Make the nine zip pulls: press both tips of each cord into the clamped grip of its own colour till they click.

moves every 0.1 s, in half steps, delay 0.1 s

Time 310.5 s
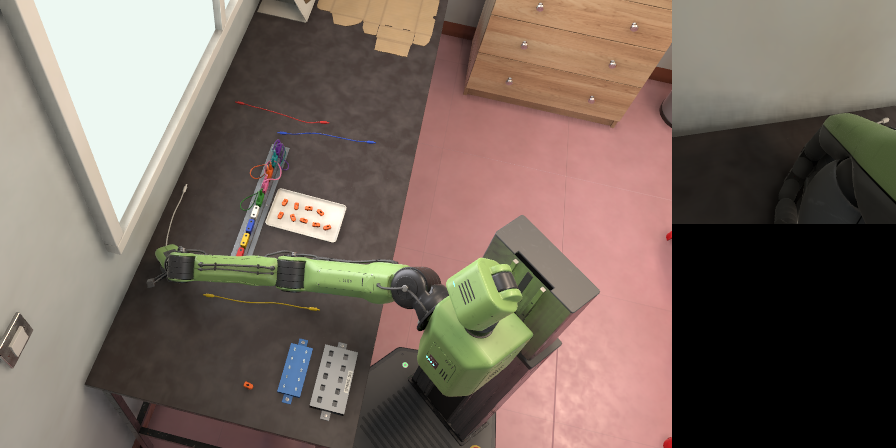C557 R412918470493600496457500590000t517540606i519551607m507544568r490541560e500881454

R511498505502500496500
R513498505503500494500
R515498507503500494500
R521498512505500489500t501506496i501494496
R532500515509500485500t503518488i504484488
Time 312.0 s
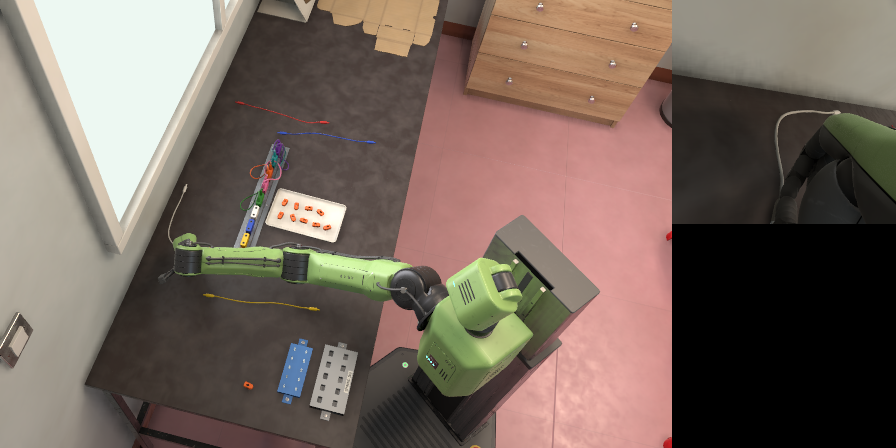C557 R428911478517598509456500590000t518538605i519556606m506544570r490541562e503881461

Rt500497500
Rt500499499
hold
hold
R491500495503494508500
R481500490505490514500
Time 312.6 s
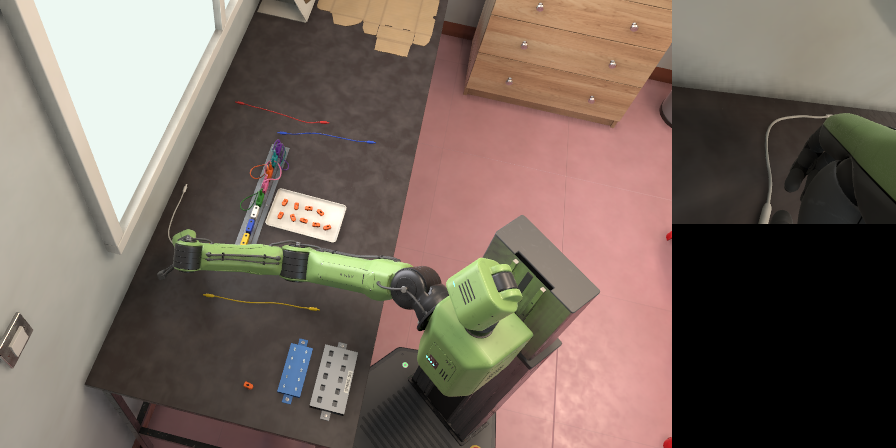C557 R429908478517598508456500590009t517530606i518565608m506543574r490540566e502880461

R476498486508486519500
R472498483508482521500
R470498481509478525500
R468498479509478527500
R470498479509476529500
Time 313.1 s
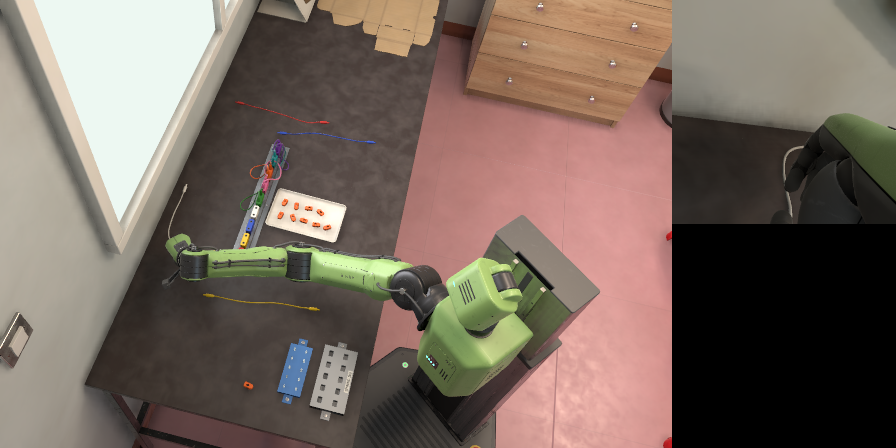C557 R421907475498599517445485582009t517530606i518565608m506543574r490540566e506884464

R470498479507476529500
R472498481507474527500
R474496483507474527500
R476496482505474526500
R478496482503472526500
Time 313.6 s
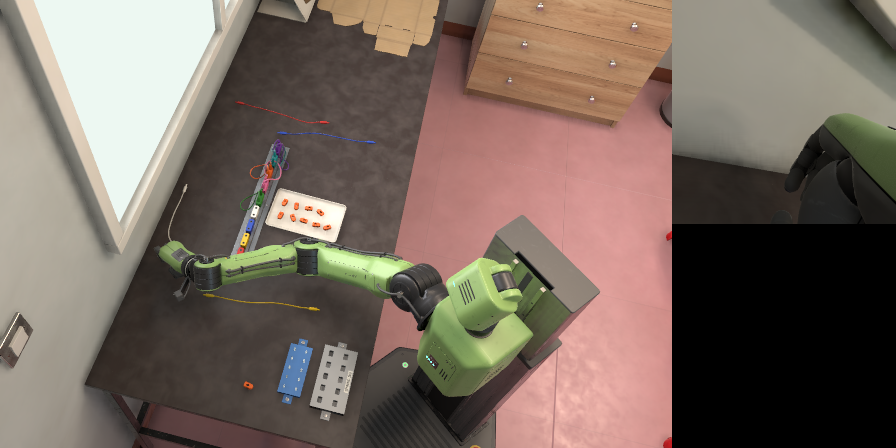C557 R412907470469593520434464566009t517530606i518565608m506543574r490540566e512887471

R480496484503472526500
R483498488502470524500
R485496490500468520500
R487496491500468518500
R489496495498466516500
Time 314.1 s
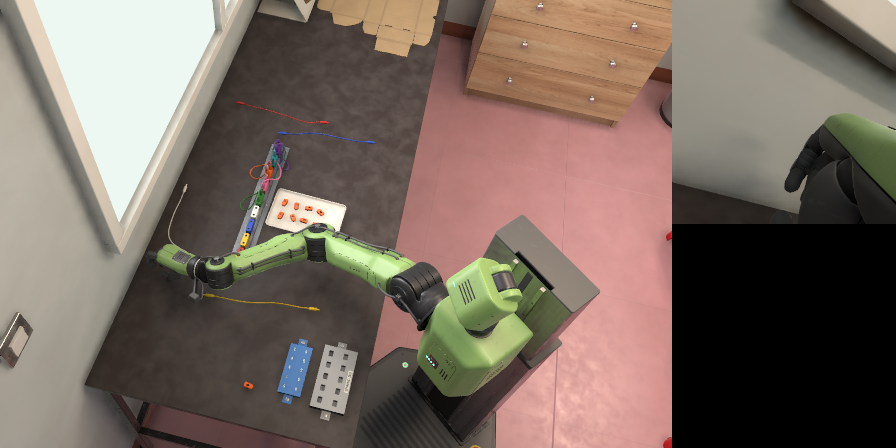C557 R406905466445583510429447546009t517530606i518565608m506543574r490540566e518884482

R492498499497464512500
R499498506497464508500
R503500510498462502500
R508500515500462496500
R510502519499464490500
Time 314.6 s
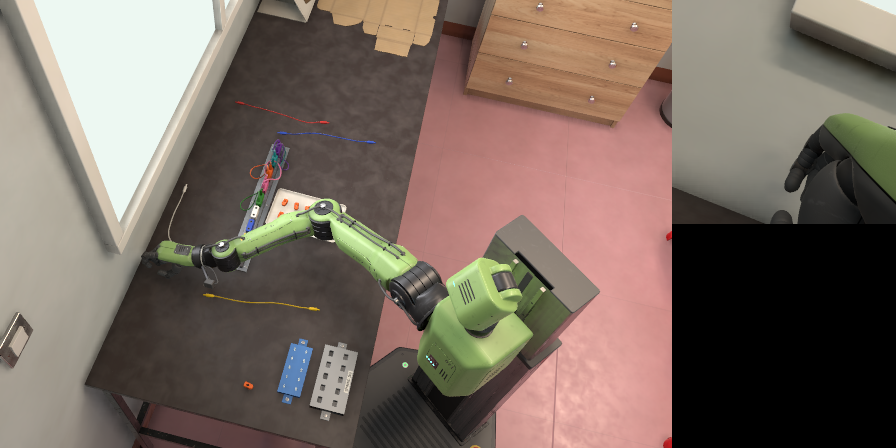C557 R405904466437577489423440522009t517530606i518565608m506543574r490540566e522870492

R512504521498466484500
R516506520500468478500
R520506520502470476500
R524506520503472474500
R528508521503474472500
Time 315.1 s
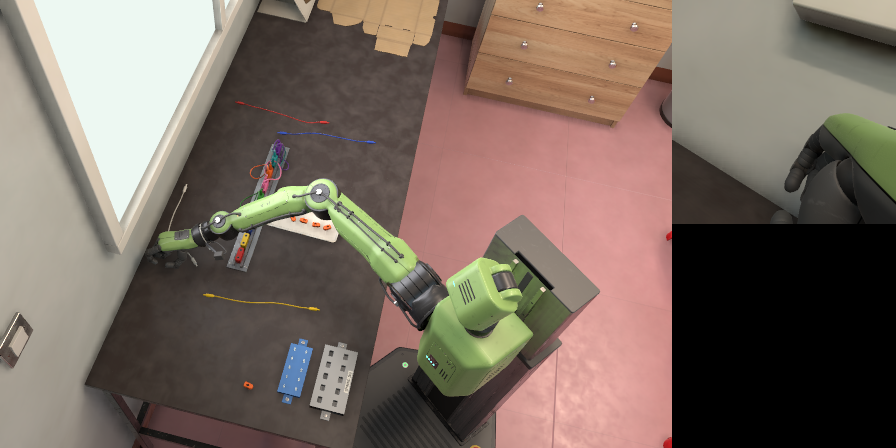C557 R409906471456585472412453497009t517529606i518565608m506543574r490540566e519851494

R532508521505476469500
R536508522505478469500
R538508522505478469500
R542508520507480469500
R542506520507482471500
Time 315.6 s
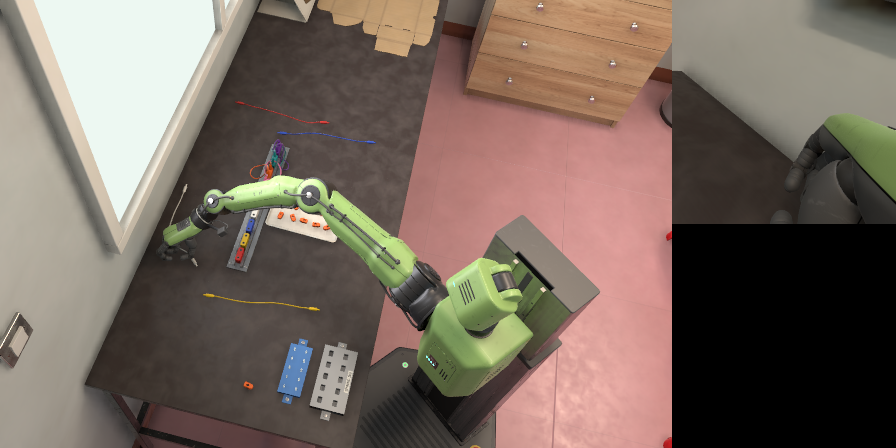C557 R419909476488594468405479475009t517529606i518565608m506543574r490540566e513842489

R540506516507484475500
R531510513506488481500
R517520506507494491500
R506528501508498499500
R502520500506498501500
